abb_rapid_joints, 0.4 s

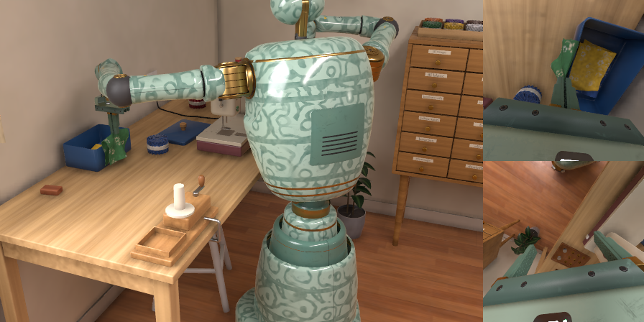R joints 120 52 -96 116 -114 112 -153, 464 -227 228, 0 0 -100, 1 100 0, 110. L joints 87 81 -77 90 121 -105 -3, 466 530 119, -1 0 -100, 70 71 0, 2. Torso joints 223. Base. Camera -1335 834 804, 83 -37 -41, -40 -92 0
T_ROB_R: MoveAbsJ [120.2,52.4,-96.2,115.7,-114.1,112.2,-153.3], vmax, fine, tool0;
T_ROB_R: g_MoveTo 110.0;
T_ROB_L: MoveAbsJ [87.0,81.0,-77.3,90.1,120.7,-105.2,-2.6], vmax, fine, tool0;
T_ROB_L: g_MoveTo 2.0;
Set_torso [223.4];
Set_base [0.0,0.0,0.0];

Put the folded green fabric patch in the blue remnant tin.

T_ROB_R: MoveAbsJ [120.2,52.4,-96.2,115.6,-114.1,112.2,-153.3], vmax, fine, tool0;
T_ROB_L: MoveAbsJ [89.5,75.8,-82.4,78.4,118.2,-100.8,-10.9], vmax, fine, tool0;
T_ROB_L: g_MoveTo 0.0;
Set_base [0.2,0.0,0.0];
